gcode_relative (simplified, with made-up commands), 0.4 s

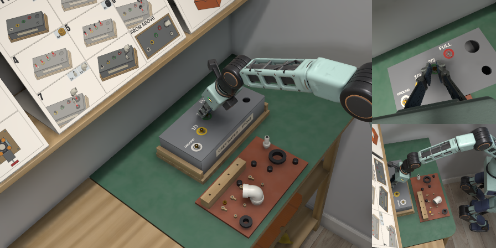R 706 243 920, 52 10 -85, 19 -98 1, 17. Base. Camera -160 704 1871, 64 -28 -71, -49 -87 -10

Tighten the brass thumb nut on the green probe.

G91 G1 X-1.1 Y1.0 Z0.6 A0.1 B-0.4 C36.8 S17.4
